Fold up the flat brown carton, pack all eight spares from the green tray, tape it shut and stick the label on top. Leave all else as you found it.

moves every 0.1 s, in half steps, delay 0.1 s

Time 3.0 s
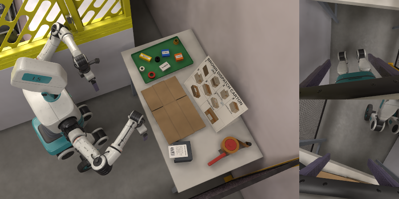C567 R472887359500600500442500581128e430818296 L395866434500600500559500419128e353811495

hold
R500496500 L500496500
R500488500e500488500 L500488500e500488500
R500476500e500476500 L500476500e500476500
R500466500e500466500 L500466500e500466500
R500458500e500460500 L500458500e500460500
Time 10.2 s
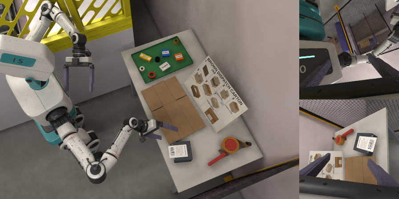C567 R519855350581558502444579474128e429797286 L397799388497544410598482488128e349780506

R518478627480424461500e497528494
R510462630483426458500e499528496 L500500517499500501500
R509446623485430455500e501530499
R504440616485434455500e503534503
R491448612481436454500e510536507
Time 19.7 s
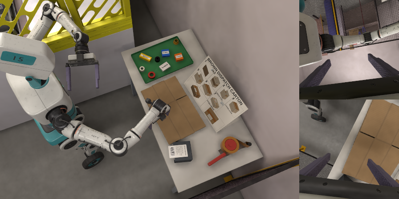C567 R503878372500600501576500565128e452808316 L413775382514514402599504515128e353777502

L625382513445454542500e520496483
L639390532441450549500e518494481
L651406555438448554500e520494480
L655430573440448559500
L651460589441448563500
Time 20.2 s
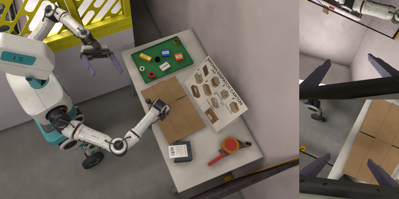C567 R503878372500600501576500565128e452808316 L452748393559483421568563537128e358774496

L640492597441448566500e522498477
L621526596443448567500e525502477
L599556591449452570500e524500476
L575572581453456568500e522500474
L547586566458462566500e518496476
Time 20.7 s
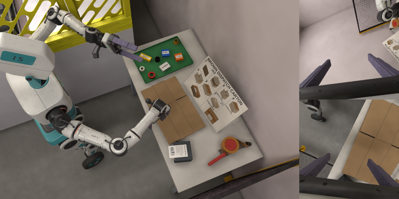C567 R503878372500600501576500565128e452808316 L482756418593504462500600510128e363773489

L526590551464466560500
L507584535470470554500
L495576523475476548500
L487562513481482540500
L486548509488488530500
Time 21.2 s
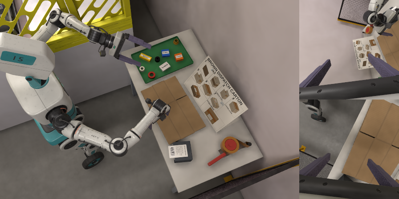C567 R503878372500600501576500565128e452808316 L484778427589541480455586476128e367772485

L489532503492492520500
L494516503496494510500e499490493
L497506500499498504500
L500500500
hold
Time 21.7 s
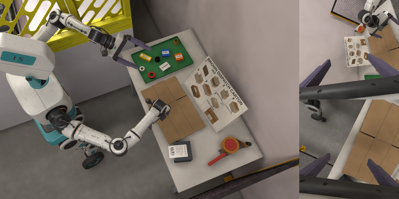C567 R502878372500600501576500565128e452808316 L482783427585549481447580471128e367771483

hold
B500500498
B500500488
B500500473
R501500496 L501500496 B500500457
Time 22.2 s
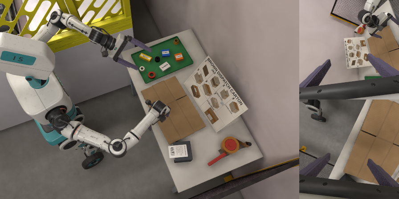C567 R502878366500600501579500562128e449808312 L484783422584549478446580473128e371771482

R500500494 B500500445
B500500437
L499498499 B500500435
B500500438
L500500500 B500500446
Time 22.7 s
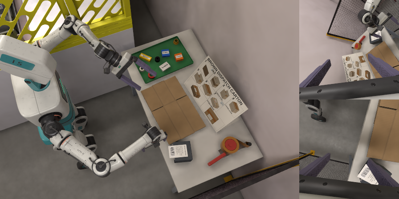C567 R492878327500600501591500542128e428808287 L488783385577549459441580486128e392771470

B500500457
B500500472
R501500501 L500500503 B501500489
R501500504 L500500506 B508500499
B521500502
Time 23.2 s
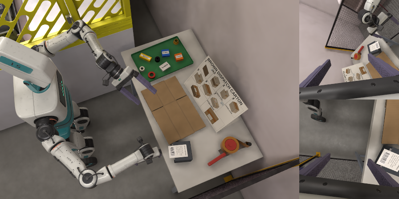C567 R487878313500600501594499533128e420808279 L487782372573549452441580492128e400771465

B535500501
B547500500
B555500500
B557500500
B555500500
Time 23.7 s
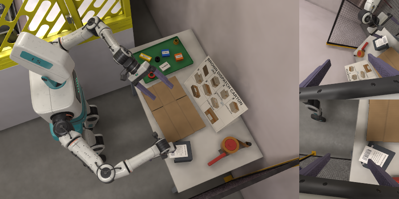C567 R513878321500600501594500533128e445808286 L513783379573549452440580491128e425771472

B549500501
B539500501
B526500500
B512500500
B502500508
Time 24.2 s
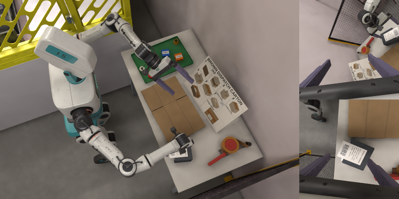C567 R531879326499600501594500533128e464808291 L532783385573549452440580491128e444771477

B498500523
R500500503 B499500540
L503502506 B500500553
R501500504 L503502506 B500500559
B501500558
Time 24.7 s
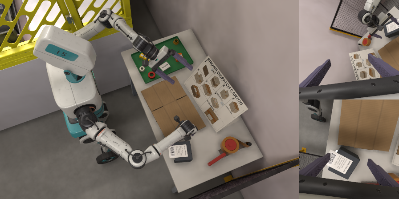C567 R540878351499600501588500548128e479808306 L532783409579549465443580482128e430771487

R500498500 B501500549
B500500534
R500502497 L500500497 B500500516
R499500493 L499498493
hold
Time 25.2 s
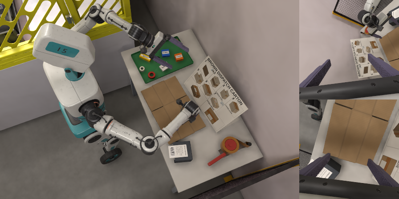C567 R544878369500600500582500557128e489808318 L529783425583549473445580476128e420771492

hold
hold
hold
hold
R506508494500502500492 L490546513502496513494
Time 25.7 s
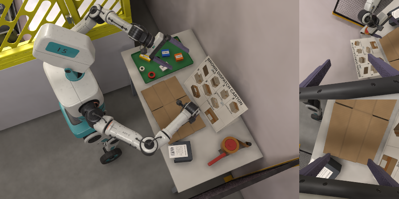C567 R544878368500600501582500557128e489808317 L529783425583549473445580476128e420771491

R511516489500504500484 L481592529503492523488
R513518487 L479608536505492527500
R513518487500502500477 L478606534503492528481e503518511
R513518487500504500500 L478606531503492528500
R513516487499504499488 L475606531503492528487
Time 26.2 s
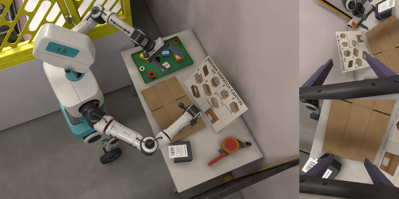C567 R548883365499600501584500555105e489810318 L524810433570569481429565473109e421777495

R513518487499504499500 L476606533503490528500
R513518487500504500486 L476604533505490527489e510526501
R511518486500504500500 L475604531505492527500e511528500
R511516486500504500486 L475602531503492528489e511528497
R513516487 L475604531503492528500
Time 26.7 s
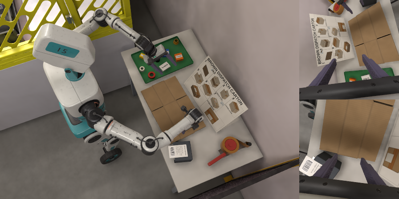C567 R551888361499600500586500551065e489811319 L517839442551585488417546468078e423785497

R513518487500504500489 L475602531505492527491
R513518487 L475602531505492527500
R513518487499504499496 L475602531505490527497
R513516487 L474602533503490528500e517542483
R513518487500504500496 L474600533503492528497e514540480
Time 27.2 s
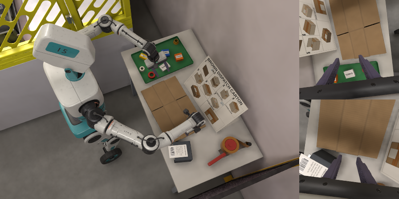C567 R555893357500600500587500549050e490813321 L510868451527596495410523462066e427797494

R513518487500504500500 L475600531505492527500
R513518487500504500496 L475600531505492527497
R513516487 L473598530505492527500
R511516489499504499500 L475592529505492524500
R508510491 L485556519503494514500
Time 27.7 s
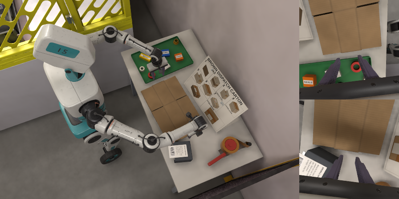C567 R558897354500600500589500545042e491816323 L502896460502600499410501456060e432813485

hold
L500500500
hold
hold
hold
R499500499
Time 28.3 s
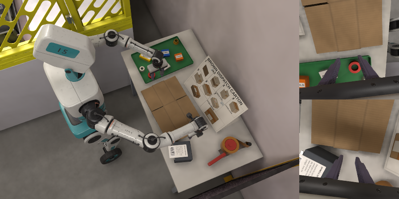C567 R558898353500600500589500545042e491816323 L502898461500600500411500455060e432814484

R500500494 L501498501
R501500493
L501500499
hold
hold
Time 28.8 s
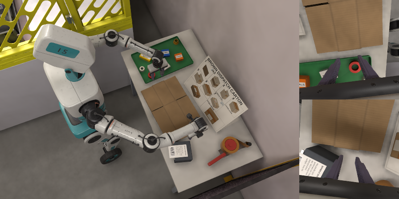C567 R558898352500600500589500545042e491816323 L502898461500600500411500455060e432814483

R499544499 L506544494e510522470
R499584499 L511584491500502500500
R500574500 L507572493
R499540504 L501540499
R493512516501502499500 L503514500
